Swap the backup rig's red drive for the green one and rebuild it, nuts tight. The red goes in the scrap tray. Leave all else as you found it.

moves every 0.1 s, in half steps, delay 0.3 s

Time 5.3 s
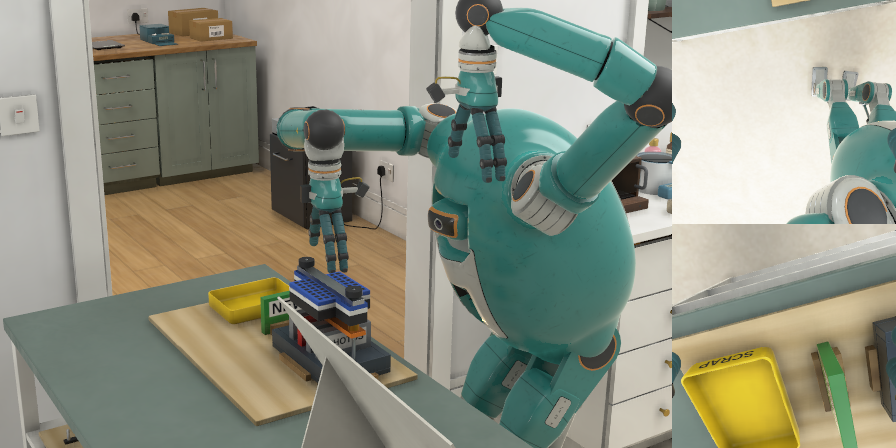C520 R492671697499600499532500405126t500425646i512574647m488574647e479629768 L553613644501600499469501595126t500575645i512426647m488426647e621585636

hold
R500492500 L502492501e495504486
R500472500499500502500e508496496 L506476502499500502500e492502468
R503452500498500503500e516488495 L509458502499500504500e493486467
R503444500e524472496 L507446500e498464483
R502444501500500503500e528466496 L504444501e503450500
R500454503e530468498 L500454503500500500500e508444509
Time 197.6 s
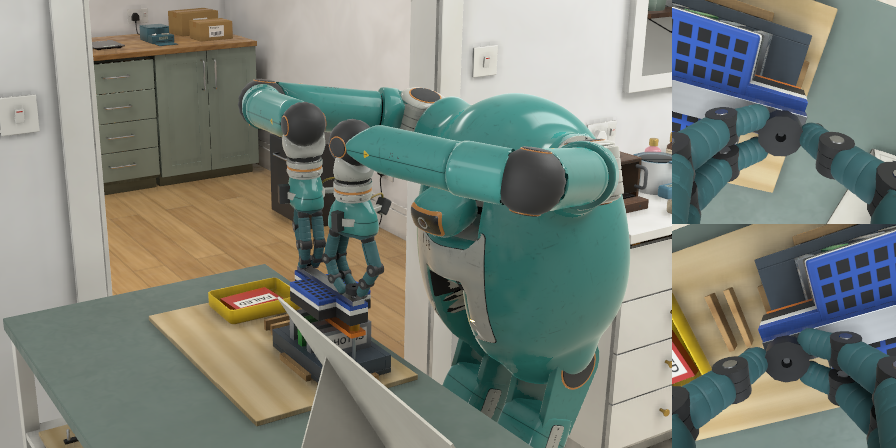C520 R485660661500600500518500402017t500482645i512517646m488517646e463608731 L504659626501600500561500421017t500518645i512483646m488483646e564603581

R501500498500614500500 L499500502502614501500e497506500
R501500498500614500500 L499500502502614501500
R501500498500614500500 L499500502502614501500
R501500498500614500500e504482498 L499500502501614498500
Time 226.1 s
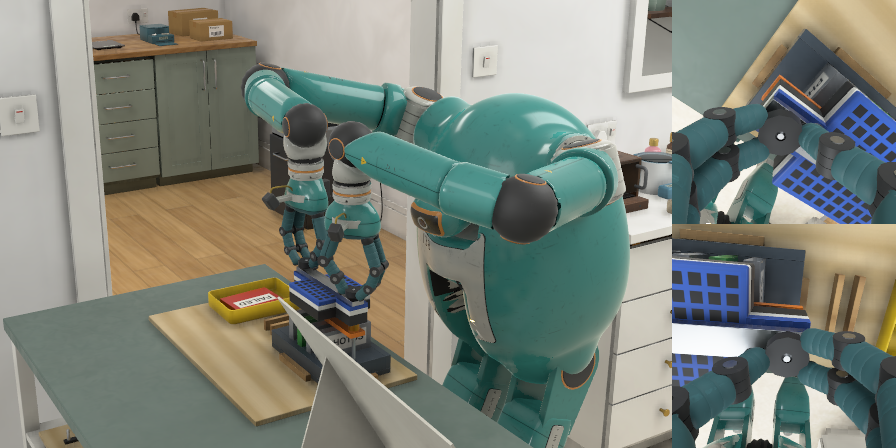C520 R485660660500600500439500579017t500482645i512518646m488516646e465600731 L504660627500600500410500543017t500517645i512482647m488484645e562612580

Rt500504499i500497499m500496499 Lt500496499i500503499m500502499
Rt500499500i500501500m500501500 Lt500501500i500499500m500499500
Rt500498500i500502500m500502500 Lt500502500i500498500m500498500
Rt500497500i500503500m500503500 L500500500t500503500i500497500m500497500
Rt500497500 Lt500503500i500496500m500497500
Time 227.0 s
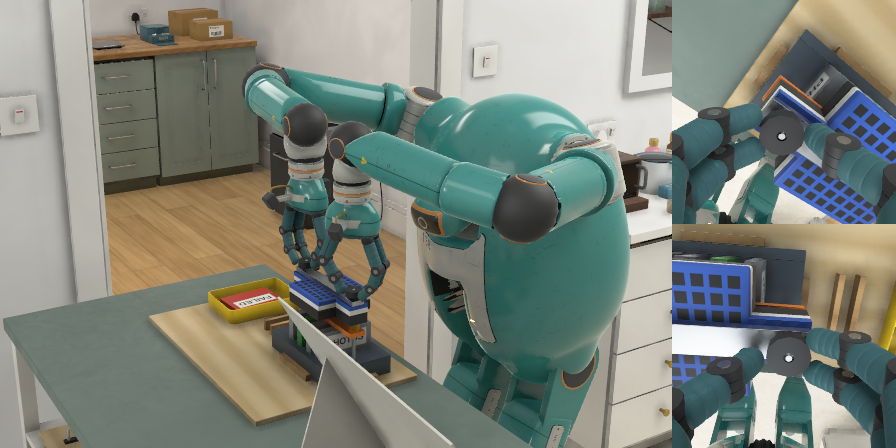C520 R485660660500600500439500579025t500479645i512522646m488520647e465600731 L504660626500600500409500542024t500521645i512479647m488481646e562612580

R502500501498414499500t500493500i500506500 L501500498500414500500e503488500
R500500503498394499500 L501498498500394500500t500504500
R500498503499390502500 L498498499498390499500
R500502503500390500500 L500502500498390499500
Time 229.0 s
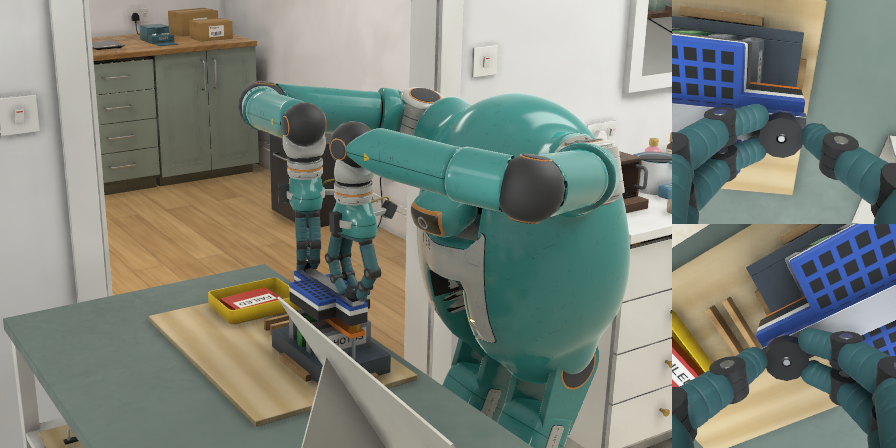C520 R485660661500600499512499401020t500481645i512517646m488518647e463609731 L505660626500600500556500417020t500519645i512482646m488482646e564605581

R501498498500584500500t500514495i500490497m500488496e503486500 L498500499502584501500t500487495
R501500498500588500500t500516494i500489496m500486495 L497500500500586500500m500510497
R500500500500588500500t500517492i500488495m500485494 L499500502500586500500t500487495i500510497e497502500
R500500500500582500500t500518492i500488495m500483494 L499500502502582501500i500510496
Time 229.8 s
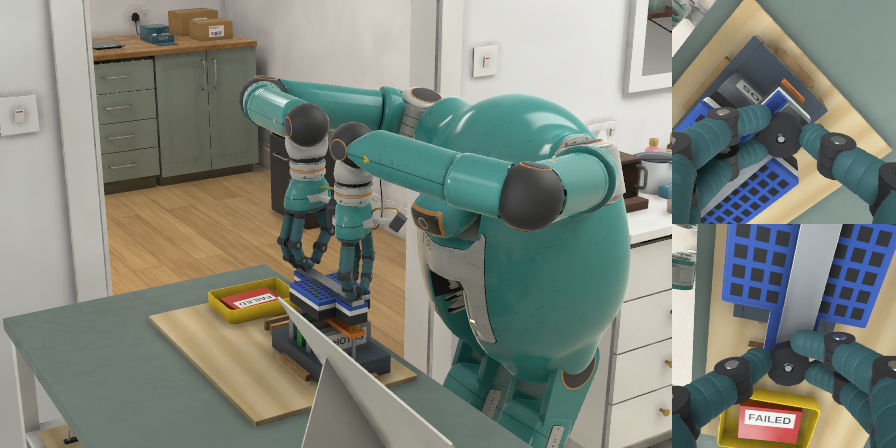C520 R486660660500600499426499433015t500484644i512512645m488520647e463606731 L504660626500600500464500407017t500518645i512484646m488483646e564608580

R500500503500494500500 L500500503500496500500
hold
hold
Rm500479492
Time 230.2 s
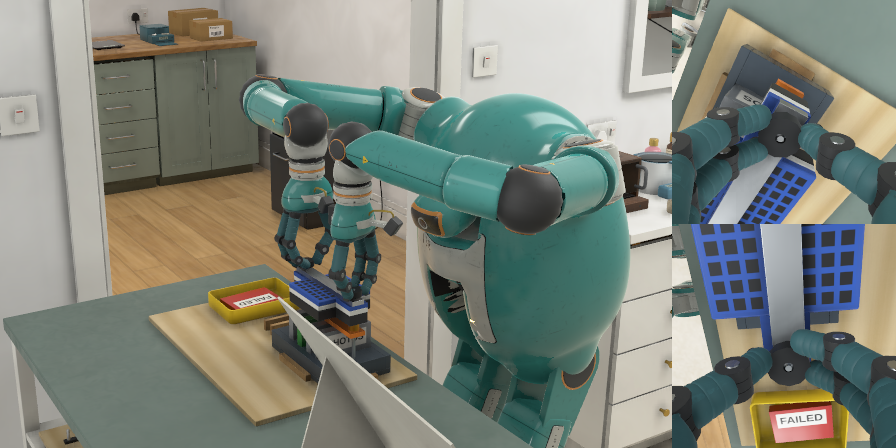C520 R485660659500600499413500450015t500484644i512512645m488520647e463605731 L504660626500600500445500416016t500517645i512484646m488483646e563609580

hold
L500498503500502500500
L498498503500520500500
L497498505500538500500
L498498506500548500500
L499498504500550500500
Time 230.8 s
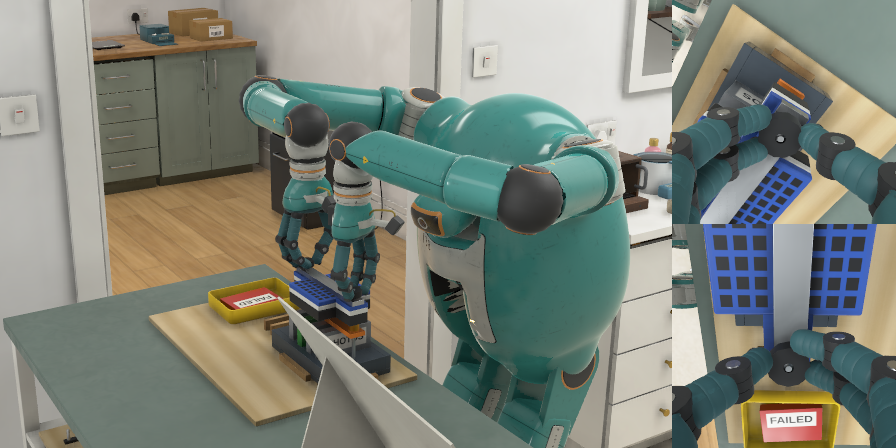C520 R486660659500600499418499443015t500484644i512512645m488520647e464606730 L504660626500600500450500413016t500517645i512484646m488483646e564609580

L499498504502552501500
L499498504502552501500e500498500
L499498504500550500500
L499498504500550500500
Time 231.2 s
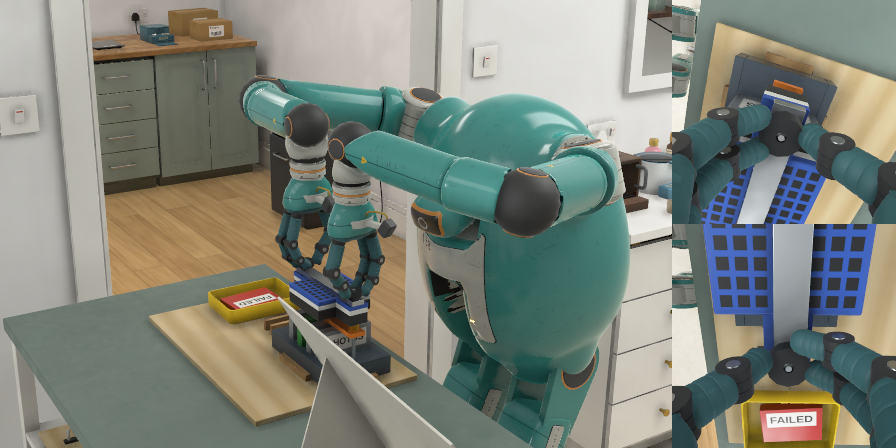C520 R486660659500600499418500443015t500484644i512512645m488520647e464606730 L504660626500600500429500430016t500517645i512484646m488484646e563610580

Ri500493498 L499498504500552500500
L499498504500550500500
L499498504502538501500
L500498503502524501500
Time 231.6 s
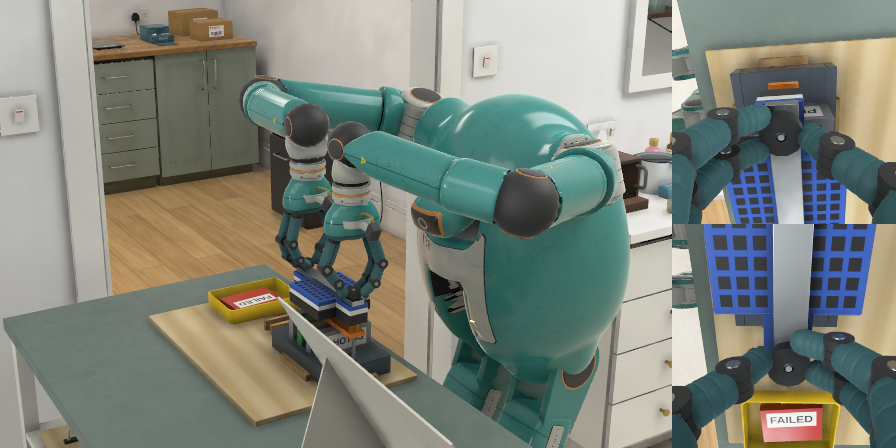C520 R486660659500600499418500443015t500484644i512512645m488520647e463606730 L504660626500600500406500465016t500517645i512484646m488484646e562610580

L500498503500518500500
L500498503500518500500
L500498503500518500500
L500498503500518500500
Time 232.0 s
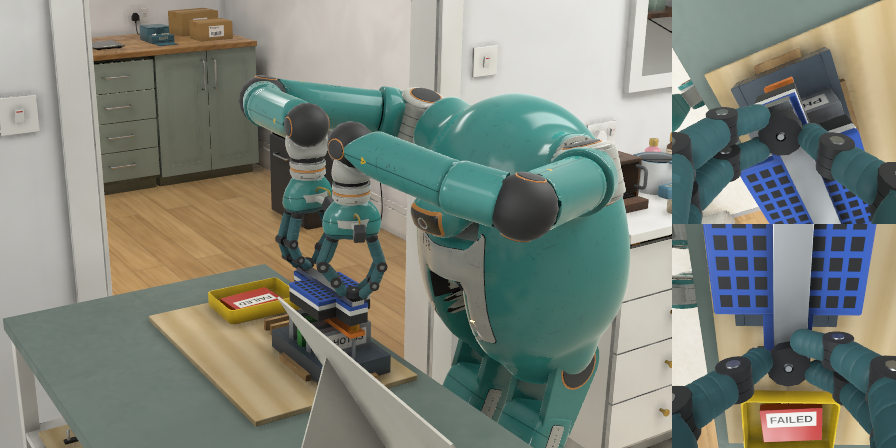C520 R486660659500600499418499443015t500484644i512512646m488520647e463606730 L504660626500600500400500491016t500517645i512483646m488484646e562611580

L500498503500518500500
L500498503500518500500
L500498503500518500500
L500498503500516500500
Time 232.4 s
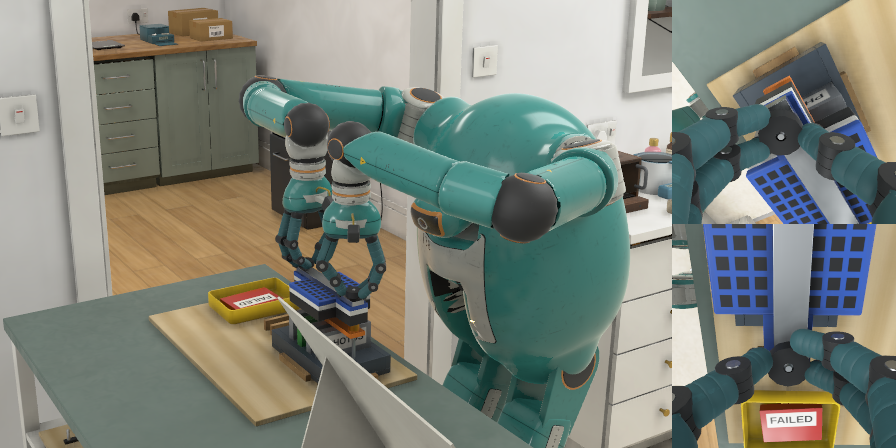C520 R486660659500600499418499443015t500484644i512512646m488520647e463606730 L504660626500600500400500505016t500517645i512483646m488484646e562612580

L500498503500516500500
L500498503500518500500e503494500
L500498503500518500500
Ri500494497m500478491 L500498503500518500500
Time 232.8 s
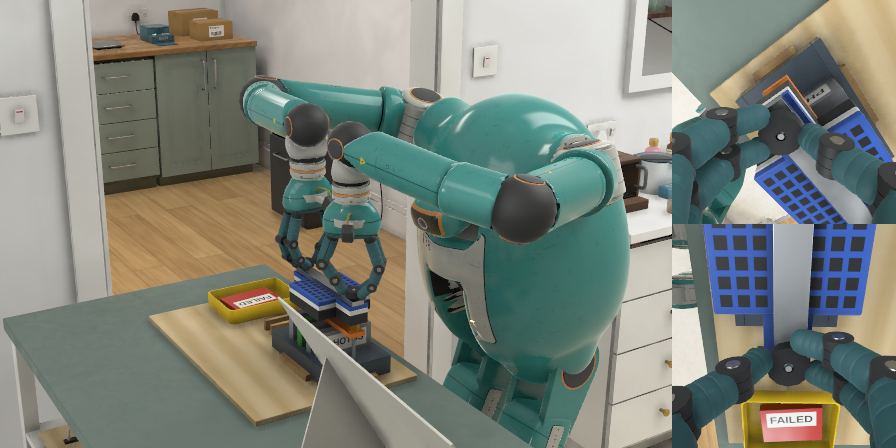C520 R486660660500600499418499443015t500484644i512512646m488520647e463606730 L504660626500600500401500516016t500517645i512483646m488484646e562612581

L500498503502518501500
L499498502502518501500
L499498502500518500500t500483493i500515494m500512495
L499498502500516500500
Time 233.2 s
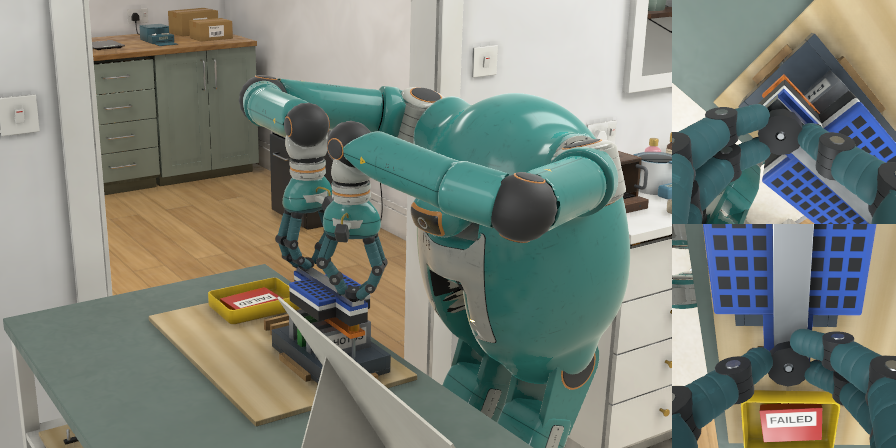C520 R486660660500600499418499443015t500484644i512512646m488520647e464606731 L504660626500600500404501528016t500517645i512483646m488484646e562612581

L500498500500510500500
hold
hold
hold
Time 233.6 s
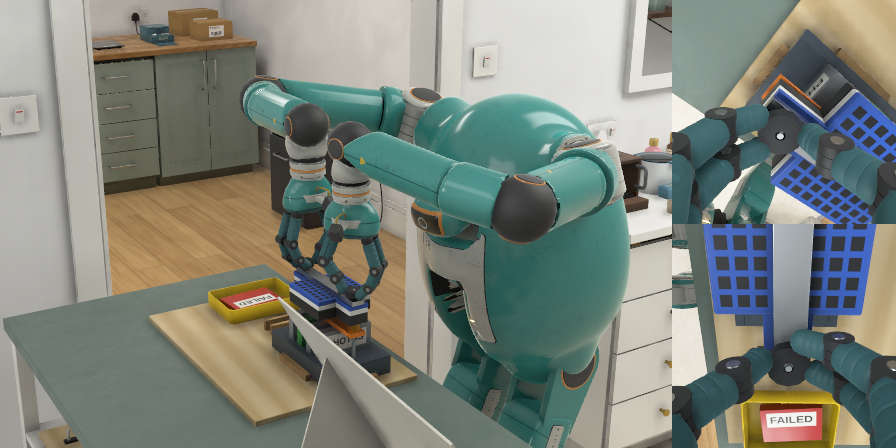C520 R486660660500600499418499443015t500484644i512512645m488520647e464606731 L504660627500600500408500539016t500517645i512483646m488484646e562612581

hold
L500496500
hold
hold
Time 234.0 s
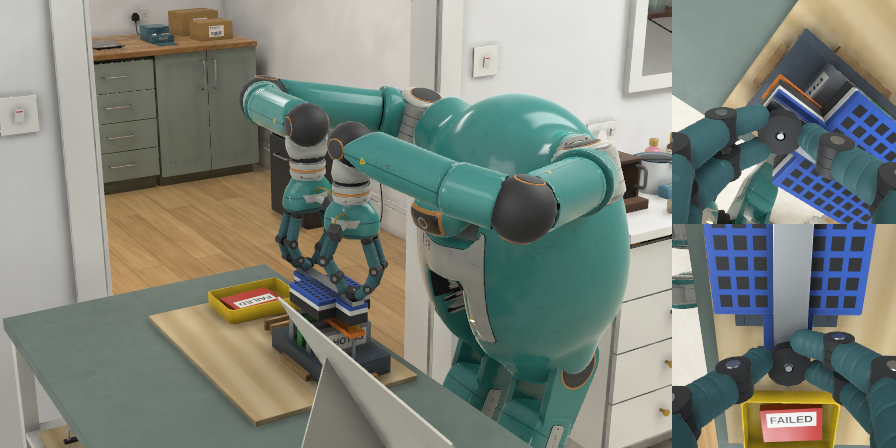C520 R486660660500600499418499443015t500484644i512512645m488520647e464606731 L504660626500600500409500542016t500517645i512483646m488484646e562612581

Lt500487495i500512496m500509497
Lt500496499i500504499m500503499
Lt500501500i500499500m500499500
Lt500502500i500498500m500498500
Lt500503500i500497500m500497500
Lt500503500i500497500m500497500
hold
Lm500498499
L500500503
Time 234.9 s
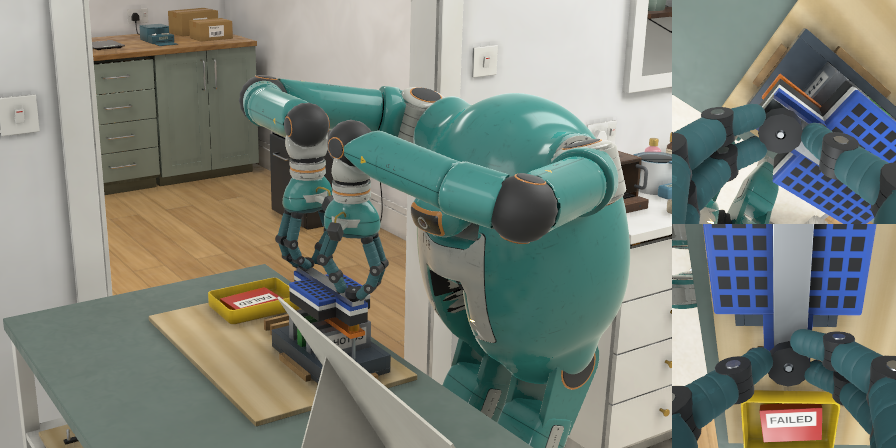C520 R486660660500600499418499443015t500484644i512512645m488520647e464606730 L504660626500600500409500542022t500520645i512480647m488482647e562612581

hold
L500500503500494500500t500503500i500497500m500496501
L500500500499458502500t500507500i500493500m500493501
Rt500515493i500495498m500477490 L500500500497422500500t500507500m500493501
L501498498498404499500
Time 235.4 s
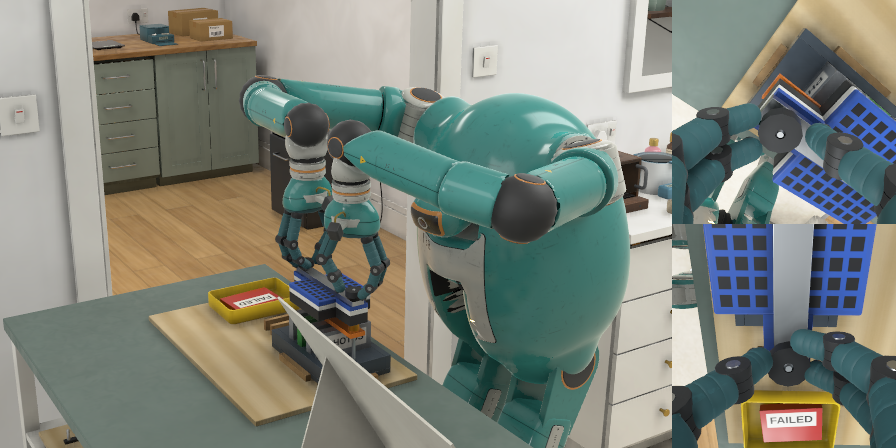C520 R486660660500600499418499443015t500484644i512512645m488520647e464606730 L504660627500600500409500542027t500522645i512478647m488479646e562612581

L500498500500400500500t500496500i500504500m500503500e503486500
L501500498500400500500t500495499i500505499m500504499
L501500498500400500500t500497500i500504500m500503500
L501500498498400499500t500497499i500503499m500503499
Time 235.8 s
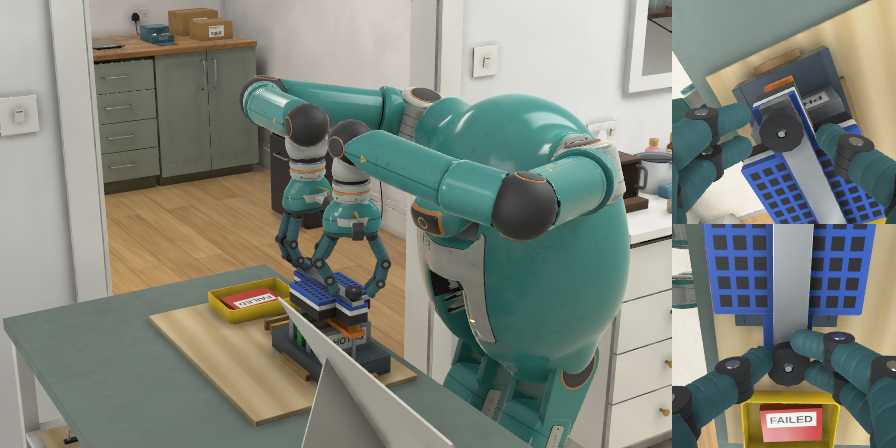C520 R486660660500600499418499443015t500484644i512512645m488520647e464606730 L504660626500600500400500494040t500529645i512472647m488472647e562611581

L500500500498402499500t500492498i500506498m500507498
L502500501500402500500t500498500i500502500m500502500e504486501
L502498501500404500500t500496499i500504499m500503499
L502498501500428500500t500498501i500504501m500504501
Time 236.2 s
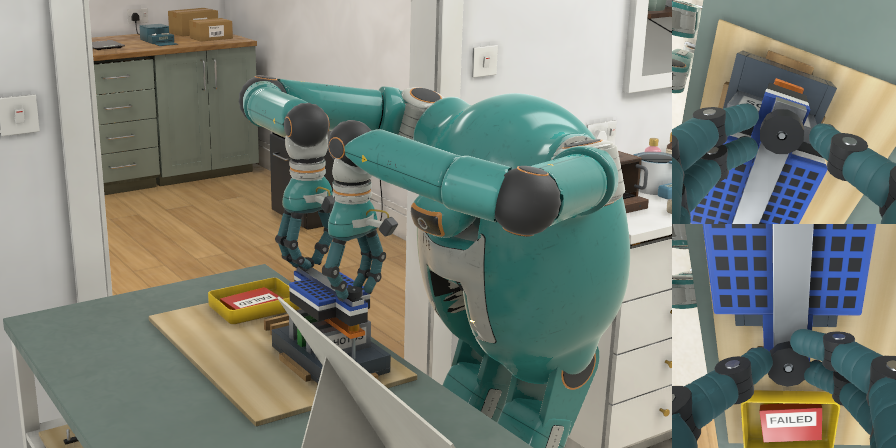C520 R486660660500600499418499443015t500484644i512512645m488520647e463606730 L504660626500600500431500427031t500525645i512476646m488476646e563609580

L500500500500456500500t500498501i500503501m500508501
L502500501500480500500t500503501i500503501m500503501
Lt500501500i500500501m500499500
Lt500494499i500503499m500502499
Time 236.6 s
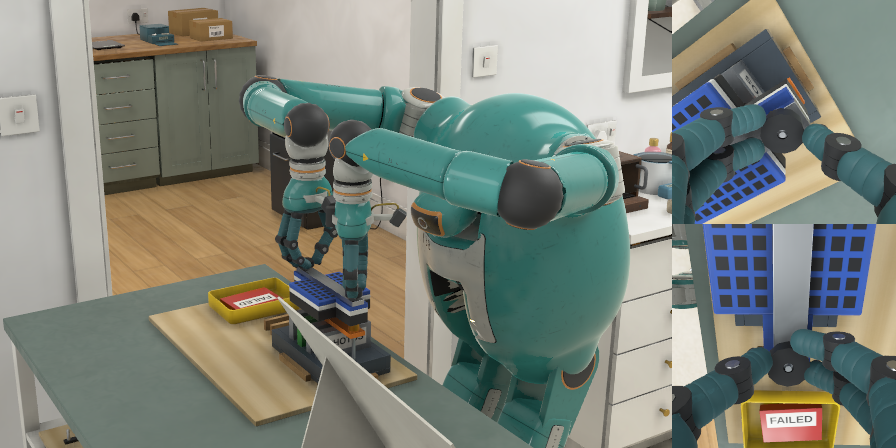C520 R486660660500600499418499443015t500484644i512512645m488520647e464606730 L504660626500600500494500400022t500520645i512481646m488481646e564607580

Lt500488496i500507497m500507497
Lt500486495i500510496m500510496
Lm500510496
Lt500491497i500507498m500507498
L500500503
hold
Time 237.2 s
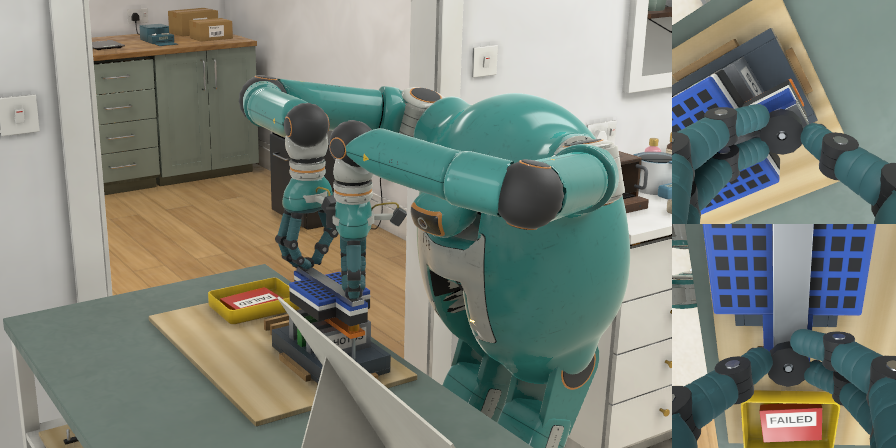C520 R486660660500600499418500443015t500484644i512512645m488520647e463606730 L504660626500600500499500400019t500519645i512483646m488483646e564607580

hold
L500500503500536500500t500486495i500510497m500511497
L499500502500574500500t500483493i500513495m500513495
L499500502500586500500t500481492i500514494
L500500503500588500500i500514495e497502500
L500500503500590500500m500510496
L500500503500586500500
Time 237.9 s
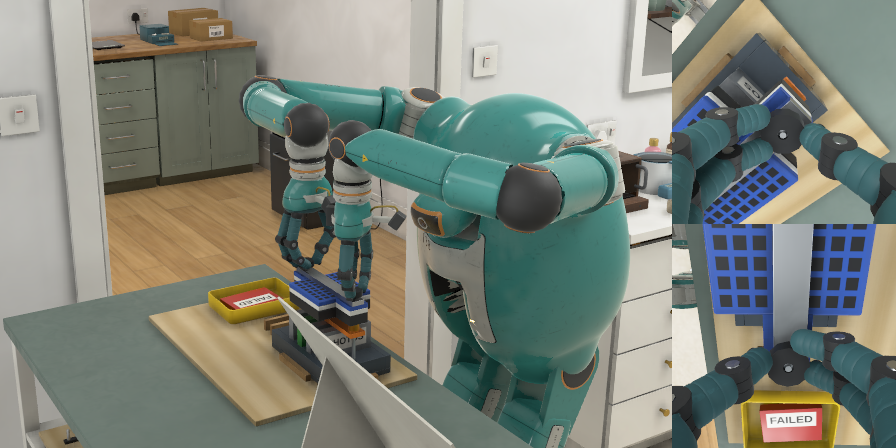C520 R486660660500600499418500443015t500484644i512512645m488520647e464606730 L504660626500600500472500404017t500519645i512484646m488486646e563608580

Ri500496499 L502500501500566500500
L502500501500542500500
L502500501500532500500
R500500500 L500500500500500500500
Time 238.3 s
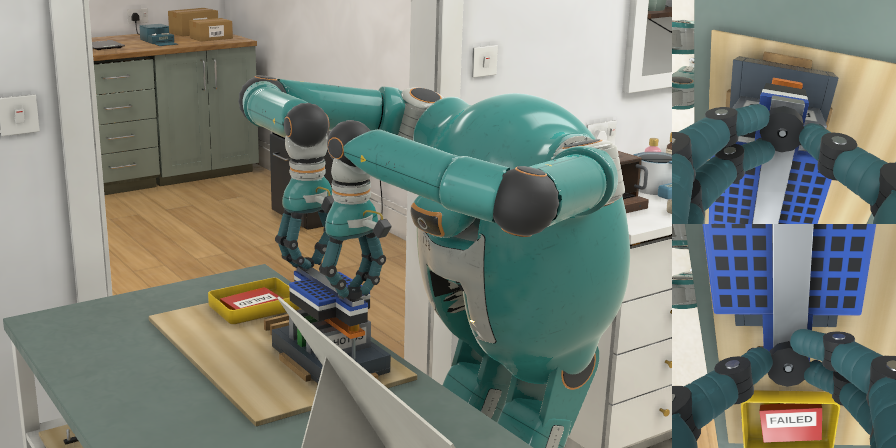C520 R486660660500600499418500443015t500484644i512512645m488519647e463606730 L504660626500600500417500445016t500518645i512483646m488487645e562610581

hold
hold
hold
hold
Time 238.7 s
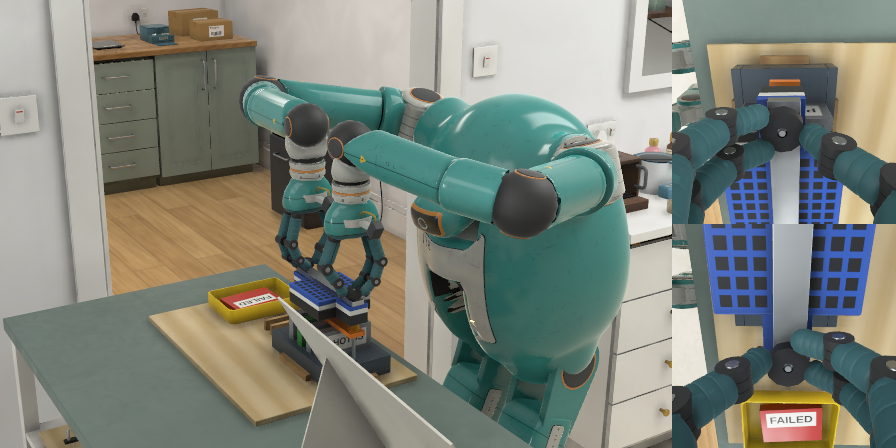C520 R486660659500600499418500443015t500484644i512512646m488519647e463606730 L504660626500600500411500454016t500518645i512483646m488487645e562610581

Rt500515494m500478491 Lt500483493m500508497
Rt500507497i500498499m500489496 Lt500492497i500507498m500504499
Rt500499500i500501500m500500501 Lt500501500i500500501m500499500
Rt500498500i500502500m500501500 Lt500502500i500499500m500499500
Rt500498500i500503500m500503500 Lt500503500i500497500m500497500
Rt500497500i500504500m500503499 Lt500503500i500497500m500496500
Rt500497500i500504500m500503500 L500500500i500497500
Ri500503500m500502500 Lt500500499
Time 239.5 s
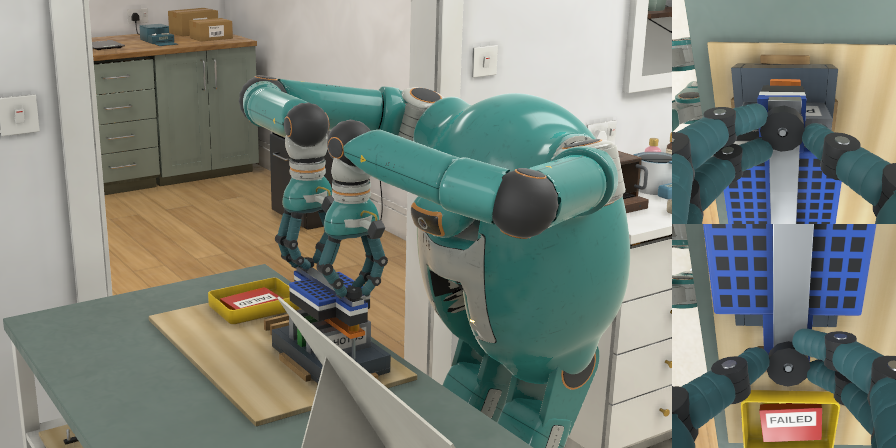C520 R486660659500600499418500443018t500482645i512514646m488521647e463606730 L504660627500600500412500453019t500520645i512482647m488486646e562610581

Rt500498500i500505500m500499500 Lt500499500m500497500
Rt500498501m500499500 Lt500500501i500499500m500496501
Ri500504501 Lt500502501m500496501
R500492500t500490501i500511501m500508500 L500492500t500510501i500491500m500489501
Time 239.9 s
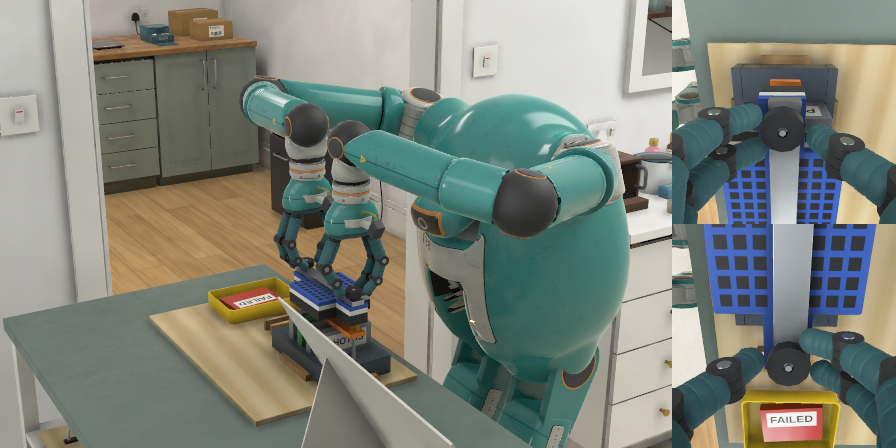C520 R486660660500600499418500443025t500479645i512518646m488524647e463606730 L504660627500600500411500454025t500523645i512478647m488482646e562610581

R500478500t500489500i500512500m500510500 L500478500t500511500i500489499m500488500
R500454503i500509500 L503454500i500491500
R501428506502500501500 L506430499m500495500
R503412520 L519414494i500498500
